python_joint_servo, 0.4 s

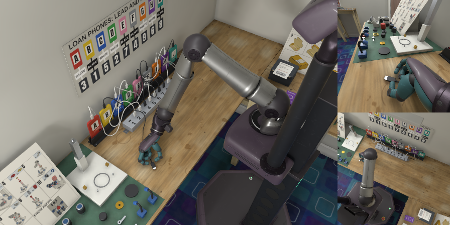R joints -23 61 8 102 -94 -39 71, 353 358 11, -48 21 -85, 40 92 0, 14, tips 17 27 107, 17 68 108, 6 44 75, -10 40 66, -21 39 60. Torso joints 685. Base. Camera -175 811 1168, 45 -47 -76, -72 -69 0
arm.servo_j([-0.407, 1.063, 0.135, 1.774, -1.633, -0.675, 1.232])
arm.gripper.move(0.014)
arm.move_thumb(0.017, 0.027, 0.107)
arm.move_index(0.017, 0.068, 0.108)
arm.move_middle(0.006, 0.044, 0.075)
arm.move_ring(-0.010, 0.040, 0.066)
arm.move_little(-0.021, 0.039, 0.060)
torso.move(0.685)
base.move(0.000, 0.000, 0.000)

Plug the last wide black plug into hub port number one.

arm.servo_j([-0.405, 1.104, 0.139, 1.756, -1.614, -0.670, 1.199])
arm.move_thumb(0.018, 0.027, 0.107)
arm.move_little(-0.021, 0.039, 0.059)
